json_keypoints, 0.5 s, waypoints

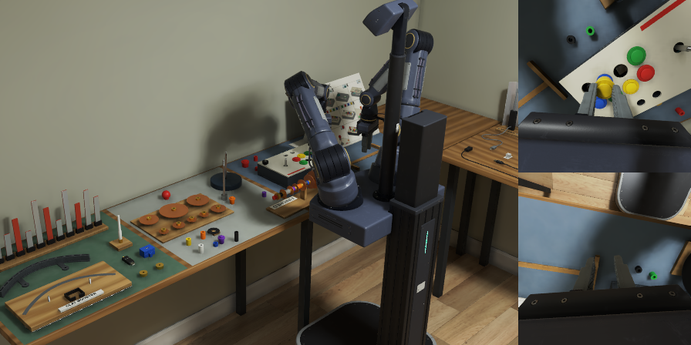R 299 -291 123, 0 0 -100, -26 97 0, 29. L 461 -160 133, 0 1 -100, 64 77 1, 23. Base. Camera -1454 1953 1372, 66 -61 -44, -68 -73 0
{"right": {"points": [298.9, -290.6, 242.8, 305.6, -314.5, 122.8, 292.8, -266.9, 122.8]}, "left": {"points": [461.1, -161.0, 253.0, 474.7, -143.4, 133.2, 447.1, -176.4, 132.9]}, "base": [0.0, 0.0, 0.000]}

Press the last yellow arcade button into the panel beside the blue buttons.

{"right": {"points": [298.9, -290.6, 242.7, 305.6, -314.4, 122.7, 292.8, -266.8, 122.7]}, "left": {"points": [467.3, -208.7, 224.4, 480.6, -195.2, 104.4, 453.8, -222.2, 104.4]}}
